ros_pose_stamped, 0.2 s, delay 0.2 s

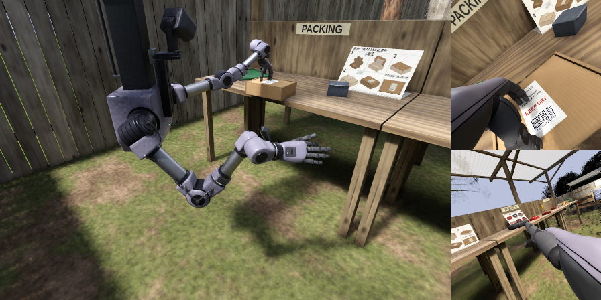R 656 -178 868, 46 76 -47, 89 -38 25, 5, tips 56 104 74, 26 102 126, 5 147 108, -20 142 100, -44 121 87. L 603 635 953, -9 -9 -99, -68 -72 13, 71, tips 16 -4 125, 24 -90 125, 5 -92 125, -11 -40 66, -27 -38 59. Base. Camera 399 -1035 1332, -4 88 -48, 100 3 -3
right_pose: {position: {x: 0.6560, y: -0.1775, z: 0.8684}, orientation: {x: -0.678, y: -0.524, z: -0.481, w: 0.186}}
right_gripper: {position: 0.0055}
right_thumb: {thumb_x: 0.0556, thumb_y: 0.1040, thumb_z: 0.0743}
right_index: {index_x: 0.0255, index_y: 0.1019, index_z: 0.1256}
right_middle: {middle_x: 0.0050, middle_y: 0.1471, middle_z: 0.1082}
right_ring: {ring_x: -0.0199, ring_y: 0.1424, ring_z: 0.0996}
right_little: {little_x: -0.0439, little_y: 0.1205, little_z: 0.0871}
left_pose: {position: {x: 0.6029, y: 0.6347, z: 0.9533}, orientation: {x: 0.927, y: -0.370, z: -0.022, w: 0.060}}
left_gripper: {position: 0.0713}
left_thumb: {thumb_x: 0.0155, thumb_y: -0.0045, thumb_z: 0.1246}
left_index: {index_x: 0.0244, index_y: -0.0899, index_z: 0.1249}
left_middle: {middle_x: 0.0050, middle_y: -0.0917, middle_z: 0.1247}
left_ring: {ring_x: -0.0113, ring_y: -0.0401, ring_z: 0.0656}
left_little: {little_x: -0.0271, little_y: -0.0378, little_z: 0.0592}
base: {forward: 0.0000, left: 0.0000, turn_left: 0.000}

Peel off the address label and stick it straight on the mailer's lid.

right_pose: {position: {x: 0.6556, y: -0.1780, z: 0.8684}, orientation: {x: -0.678, y: -0.524, z: -0.481, w: 0.186}}
right_gripper: {position: 0.0051}
right_thumb: {thumb_x: 0.0554, thumb_y: 0.1041, thumb_z: 0.0743}
right_index: {index_x: 0.0254, index_y: 0.1015, index_z: 0.1256}
right_middle: {middle_x: 0.0050, middle_y: 0.1464, middle_z: 0.1078}
right_ring: {ring_x: -0.0202, ring_y: 0.1432, ring_z: 0.0994}
right_little: {little_x: -0.0443, little_y: 0.1211, little_z: 0.0865}
left_pose: {position: {x: 0.5983, y: 0.6311, z: 0.9518}, orientation: {x: 0.928, y: -0.367, z: -0.023, w: 0.061}}
left_gripper: {position: 0.0700}
left_thumb: {thumb_x: 0.0154, thumb_y: -0.0048, thumb_z: 0.1246}
left_index: {index_x: 0.0244, index_y: -0.0885, index_z: 0.1259}
left_middle: {middle_x: 0.0050, middle_y: -0.0911, middle_z: 0.1259}
left_ring: {ring_x: -0.0114, ring_y: -0.0404, ring_z: 0.0661}
left_little: {little_x: -0.0275, little_y: -0.0383, little_z: 0.0591}
